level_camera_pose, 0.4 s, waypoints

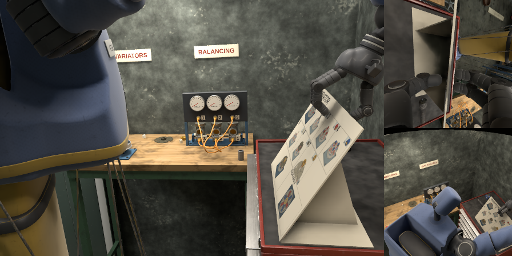R 329 249 821, -47 88 7, -87 -47 13, 23, tips 0 -23 159, 15 22 160, -15 22 160. Base. Camera 579, -2 30 95, 100 7 0
R582562455453588507413453513023t500500500i500500500m500500500 B500500500

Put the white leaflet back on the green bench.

R582562455453588507413453513013t500505500i500495500m500495500 B500500499
